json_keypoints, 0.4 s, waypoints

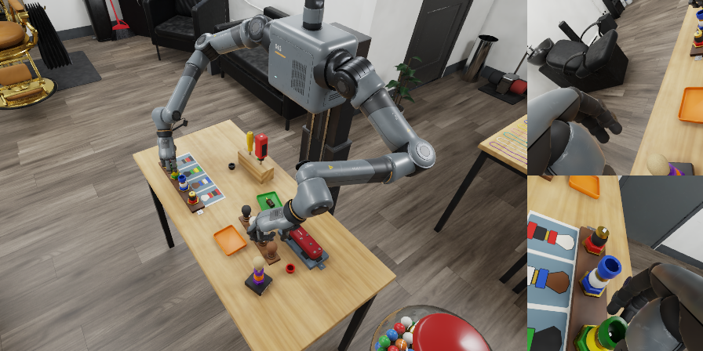R 509 -296 84, -5 -9 -99, 48 87 -10, 42, tips 17 18 123, 26 76 125, 6 76 125, -13 40 67. L 469 370 288, 0 0 -100, -76 65 0, 58, tips 17 -10 124, 27 -84 125, 6 -85 125, -13 -40 66. Base. Camera 814 811 1064, -42 -59 -69, -82 57 1
{"right": {"points": [515.7, -285.0, 203.7, 494.6, -322.8, 87.6, 524.2, -268.8, 81.1], "thumb": [17.2, 17.7, 123.3], "index": [26.2, 76.2, 124.5], "middle": [5.6, 76.1, 124.7], "ring": [-13.1, 40.1, 66.7]}, "left": {"points": [469.2, 370.4, 407.9, 439.4, 395.4, 287.9, 499.1, 345.0, 288.0], "thumb": [16.6, -9.5, 124.0], "index": [26.9, -83.7, 124.8], "middle": [5.6, -84.6, 124.8], "ring": [-13.1, -39.9, 66.2]}, "base": [0.0, 0.0, 0.000]}

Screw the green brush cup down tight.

{"right": {"points": [506.9, -283.9, 205.7, 520.7, -324.7, 89.4, 500.6, -266.2, 83.1], "thumb": [17.2, 17.4, 124.1], "index": [26.6, 76.9, 124.7], "middle": [5.6, 76.2, 124.9], "ring": [-13.3, 40.2, 65.9]}, "left": {"points": [469.2, 370.3, 408.0, 439.4, 395.3, 287.9, 499.1, 344.8, 288.0], "thumb": [16.6, -9.6, 124.0], "index": [26.9, -83.9, 124.8], "middle": [5.6, -85.1, 124.9], "ring": [-13.3, -40.2, 65.7]}, "base": [0.1, 0.0, 0.000]}
